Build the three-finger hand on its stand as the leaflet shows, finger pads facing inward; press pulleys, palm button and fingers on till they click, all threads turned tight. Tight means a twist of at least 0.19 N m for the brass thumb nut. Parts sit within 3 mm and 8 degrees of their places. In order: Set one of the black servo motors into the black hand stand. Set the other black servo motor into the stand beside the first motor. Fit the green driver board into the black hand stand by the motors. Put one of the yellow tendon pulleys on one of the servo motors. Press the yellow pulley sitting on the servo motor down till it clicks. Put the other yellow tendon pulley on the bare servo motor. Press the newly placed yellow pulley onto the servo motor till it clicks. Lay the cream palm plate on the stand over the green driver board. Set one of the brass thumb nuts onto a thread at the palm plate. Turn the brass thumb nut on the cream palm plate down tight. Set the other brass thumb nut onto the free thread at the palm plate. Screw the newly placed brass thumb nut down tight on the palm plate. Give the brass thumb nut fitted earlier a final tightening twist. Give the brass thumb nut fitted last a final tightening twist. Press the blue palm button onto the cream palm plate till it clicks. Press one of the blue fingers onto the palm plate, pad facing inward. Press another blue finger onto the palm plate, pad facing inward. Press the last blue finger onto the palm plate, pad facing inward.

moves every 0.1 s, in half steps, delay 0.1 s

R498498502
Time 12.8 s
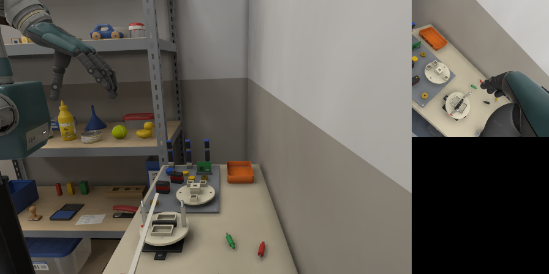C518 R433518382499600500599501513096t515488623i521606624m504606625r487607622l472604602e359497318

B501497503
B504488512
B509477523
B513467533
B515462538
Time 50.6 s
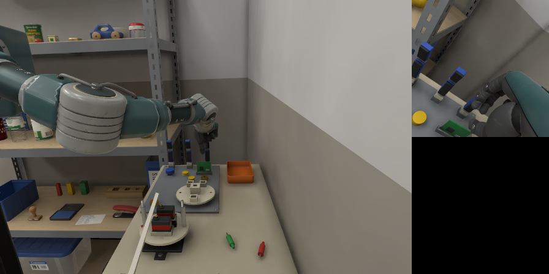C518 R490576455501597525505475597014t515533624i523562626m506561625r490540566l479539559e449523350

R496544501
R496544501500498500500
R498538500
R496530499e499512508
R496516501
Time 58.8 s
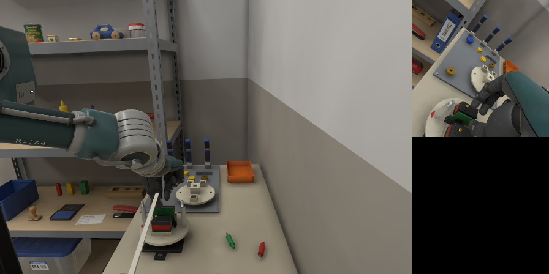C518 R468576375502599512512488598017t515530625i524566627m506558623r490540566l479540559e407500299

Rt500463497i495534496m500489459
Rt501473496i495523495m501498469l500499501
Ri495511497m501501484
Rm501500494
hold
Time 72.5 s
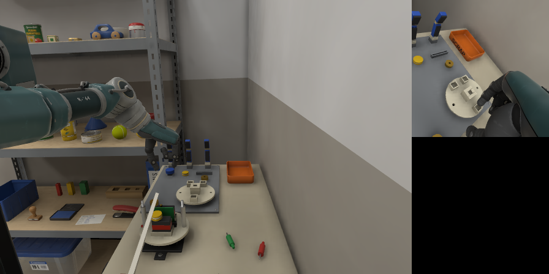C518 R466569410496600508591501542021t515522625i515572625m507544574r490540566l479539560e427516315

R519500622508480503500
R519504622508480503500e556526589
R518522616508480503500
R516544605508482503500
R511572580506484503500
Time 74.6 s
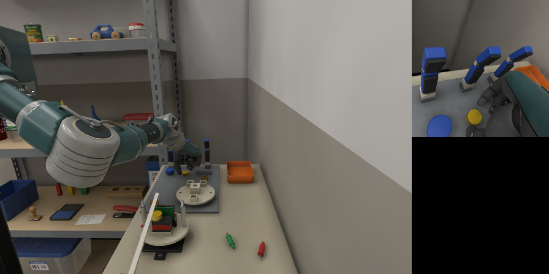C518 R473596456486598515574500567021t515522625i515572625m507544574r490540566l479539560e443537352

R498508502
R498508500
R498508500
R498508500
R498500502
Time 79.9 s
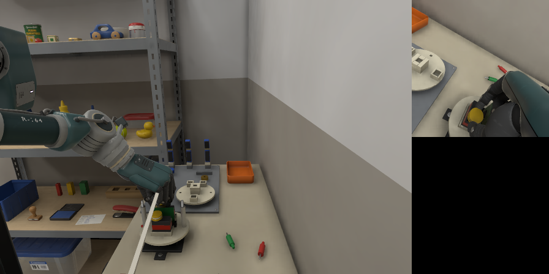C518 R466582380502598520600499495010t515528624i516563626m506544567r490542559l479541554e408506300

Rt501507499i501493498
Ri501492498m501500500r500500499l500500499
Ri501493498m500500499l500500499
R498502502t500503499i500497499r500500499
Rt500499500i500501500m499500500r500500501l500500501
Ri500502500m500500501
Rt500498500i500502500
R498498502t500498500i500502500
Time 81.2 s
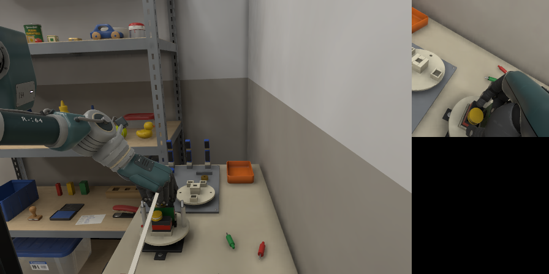C518 R466582380502598520600499495018t515523625i516570626m506544568r490541561l478540555e408506300

R485474506484500502500
R473484508479500503500m500500502r500500502
R469496508480500501500l501500501
R473504506484500502500r500500502
R483506504490500501500r500499501l500499501
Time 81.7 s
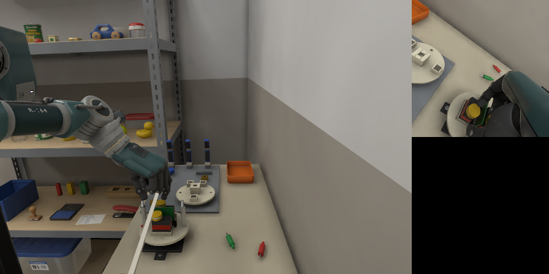C518 R462577380501600505600500495018t515524625i515570626m506543574r490541564l478540558e411509302

R492504503r500499501l500499501
Rr500499501
hold
hold
R498504502
R498508502
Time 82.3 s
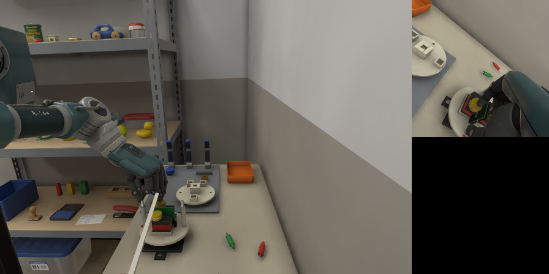C518 R460578381500600500600500495018t515524625i515570626m506543574r490540566l478539559e412511303

R498512502
R496516501
R496516501
R494516501
R494516501
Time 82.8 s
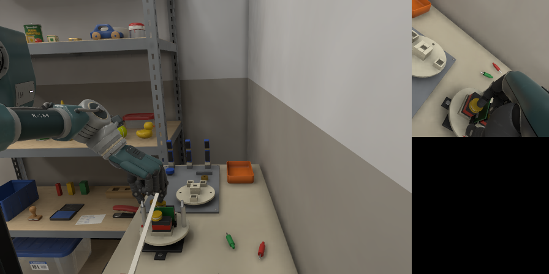C518 R461579381502600501600498495017t515524625i515569625m506543574r490540566l478539559e412512303

R494518501
hold
hold
R498498502499500504500t500496500i501506501
R497496506499496506500i501507501
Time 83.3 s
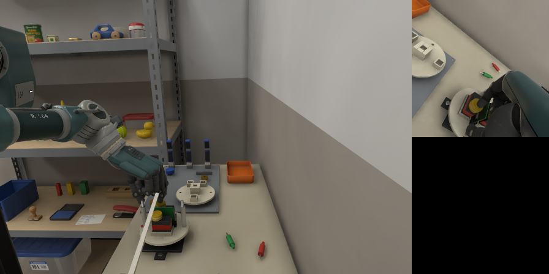C518 R460579381503600501600497495017t515524625i515569625m506543574r490540566l478539559e412512303

R515490526499480504500
R528484548498462502500i500501500
R534486559498446502500
R534490557500436500500
R533494553502432500500
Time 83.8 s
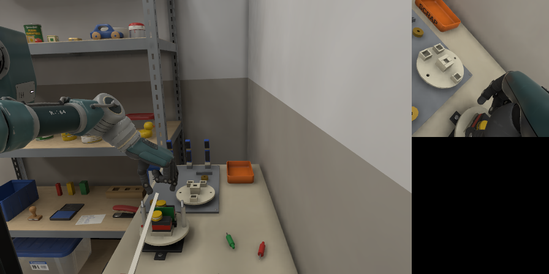C518 R466577390500600499597500526024t515520625i516575626m506543574r490540566l478539559e415514306

R530496549500432500500i500499500
R530498547500432500500
R530500547500432500500
R530502547502430500500
R530504549502430500500
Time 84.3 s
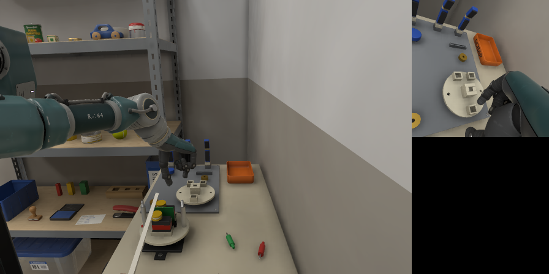C518 R474577402499600499567501574024t515520625i516574626m506543574r490540566l478539559e422516311

R533510551500432498500e552516550
R531520553500434498500
R526534544500446498500
R518546533500462500500
R506532517500480500500
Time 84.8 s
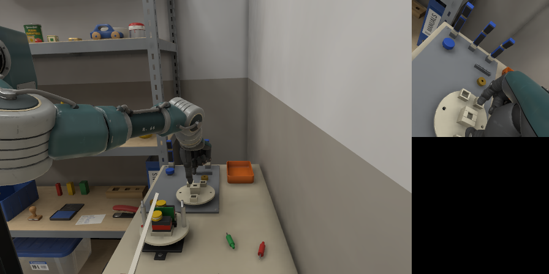C518 R483583416500600500511500599024t515520625i516574626m506543574r490540566l478539559e435521325

R499510506500492498500
hold
R496500499
hold
hold
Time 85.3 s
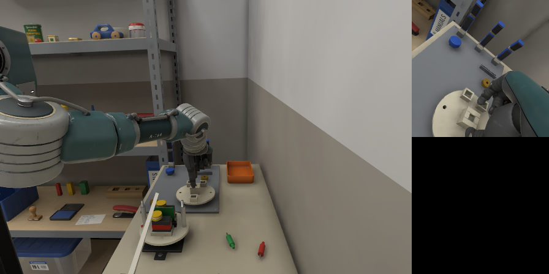C518 R484586417500600500505500600024t515520625i516574626m506543574r490540566l478539559e437524328

R498512502
R498526500
R498530500
R498522502500498500500
R498512502
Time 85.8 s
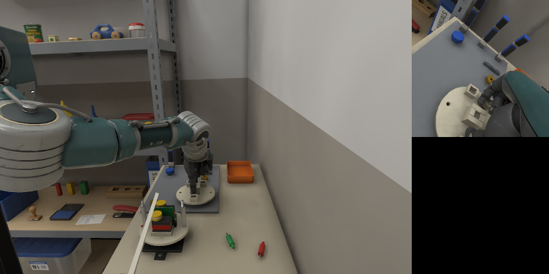C518 R484591416500600500505500600024t515520625i516574626m506543574r490540566l478539559e436526329

R498502502500500500500
Ri499500500
hold
Rt500503500i500496500
Rt500505500i500494500
Rt500505500i500493500
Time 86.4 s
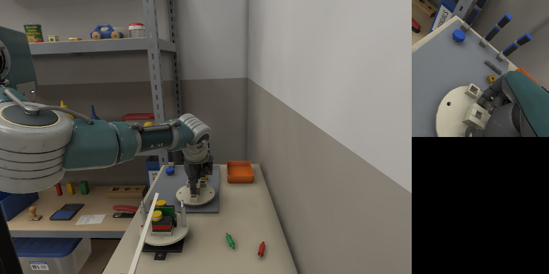C518 R484592417500600500504500600021t515522625i515572626m506543574r490540566l478539559e436527330

Rt500505500i500493500
Rt499505500i500493500
Rt499500500
R498500502t500506498i501492497m500500499r500500499
Rt501514496i502487495m500500497r500500497l501500498
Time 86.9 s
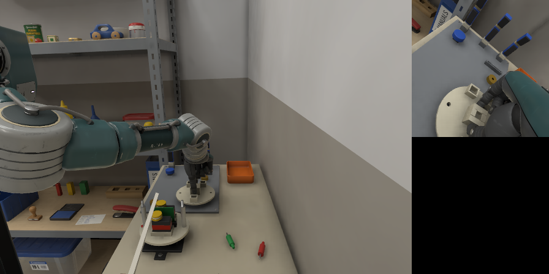C518 R484592417500600500504500600014t515525625i515565626m506543574r490540566l478539559e436527330

Rt502520494i503484494
R496494501m500500497r500500497l501500497
R496484501t502518495m500500497r500500497
R496456499m500500497r500500497l500500498
R495430495m500500497r500500497l500500498
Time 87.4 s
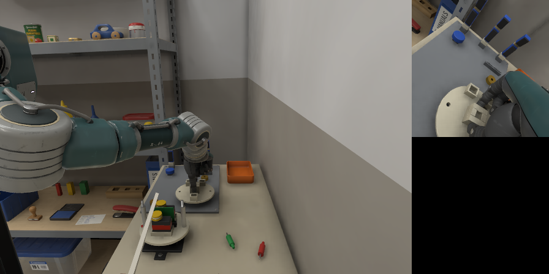C518 R484590417500600500504500600012t515527624i516564625m507544570r490540562l479539556e436526329

R489410478e492456469
R480404457i502484495m500500497r500501497l500501498
R469420431
R460448410m500500497l500501498
R456474399m500501498r499501498l500501498
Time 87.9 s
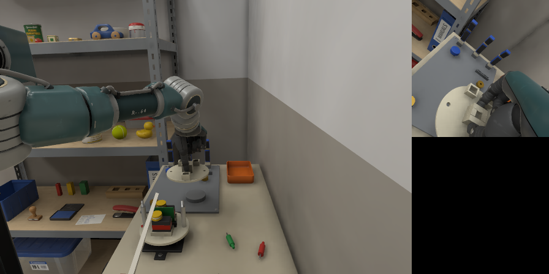C518 R480569405500600500504500600012t515527624i516564625m507544565r491541558l479540553e432516319

R456490397500502500500
R459500403
R463504416m500501499r500502499
R472510438
R482514457
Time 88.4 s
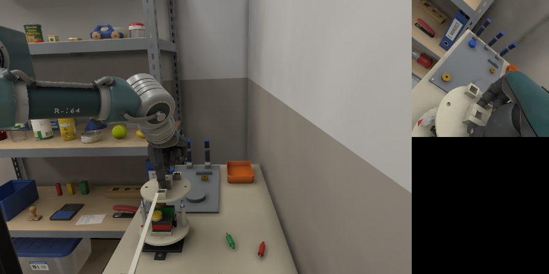C518 R470567379501600500505500600013t515527624i516564625m507545563r490543556l478541551e413504302

R491510479
hold
hold
R496498501
R496498501
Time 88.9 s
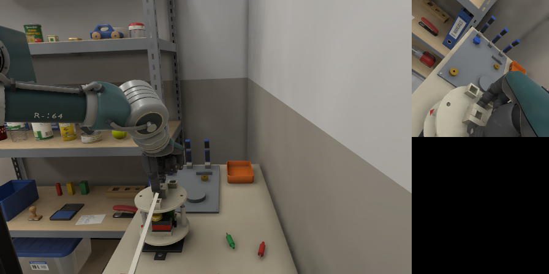C518 R468569375500600500505500600013t515527624i516564625m507545563r490543556l478541551e409502300

R496500501500502500500
R497502504500504498500
R497504504500504498500
R497504504
R498504502
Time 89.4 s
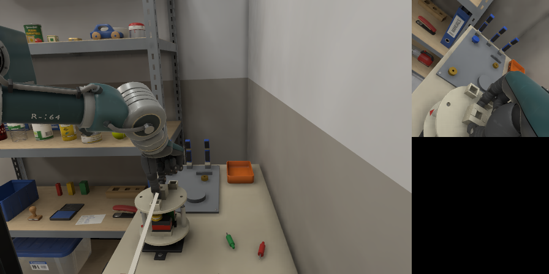C518 R468570375501600500507500600013t515527624i516564625m507545563r490543556l478541551e408501300

R498506502
R498506502
R496508501500500498500
R496508501t503517495
R498508502
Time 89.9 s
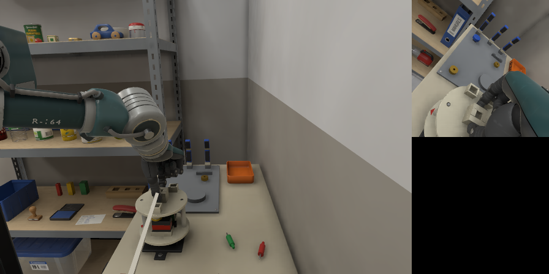C518 R468572375502600501507499600013t515527624i516564625m507545563r490543556l478541551e408502300

R498508502
R498508502
R498508502
R498508502
hold
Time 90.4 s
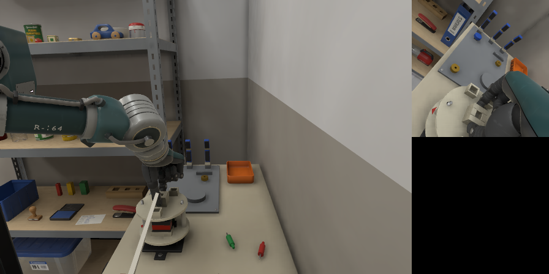C518 R468575375502600501507499600013t516527624i516564625m507545563r490543556l478541551e409503300

hold
R496502501t502513497i501488497
R496504501t500504499i500496499
Rt500499500i500501500
R498502502t500499500
R498500502t501498500i501501500
R498496502t500498500i500502500
Rt500496500i500504500
